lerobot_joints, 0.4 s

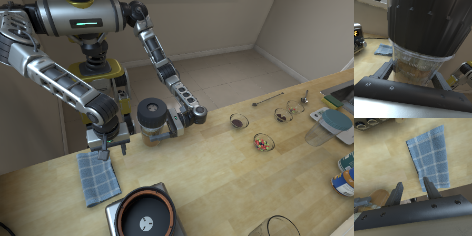R joints 99 -1 -122 42 -60 76 42, 583 -43 88, 1 0 -100, -8 -100 0, 54. L joints 43 15 -11 50 101 -99 90, 526 107 84, -12 -98 -14, -99 12 0, 86. Torso joints 476. Camera 929 -54 633, -56 38 -74, 45 89 12
{"right_j1.pos": 98.8, "right_j2.pos": -1.2, "right_j3.pos": -121.7, "right_j4.pos": 41.9, "right_j5.pos": -59.9, "right_j6.pos": 76.2, "right_j7.pos": 41.6, "right_grip.pos": 49, "left_j1.pos": 43.4, "left_j2.pos": 15.3, "left_j3.pos": -11.3, "left_j4.pos": 49.5, "left_j5.pos": 101.1, "left_j6.pos": -98.8, "left_j7.pos": 90.4, "left_grip.pos": 78, "t1.pos": 475.7}

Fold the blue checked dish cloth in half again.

{"right_j1.pos": 107.3, "right_j2.pos": 5.9, "right_j3.pos": -127.7, "right_j4.pos": 60.9, "right_j5.pos": -57.1, "right_j6.pos": 67.9, "right_j7.pos": 76.3, "right_grip.pos": 42, "left_j1.pos": 43.4, "left_j2.pos": 15.4, "left_j3.pos": -11.2, "left_j4.pos": 49.9, "left_j5.pos": 101.2, "left_j6.pos": -98.8, "left_j7.pos": 90.8, "left_grip.pos": 69, "t1.pos": 475.1}
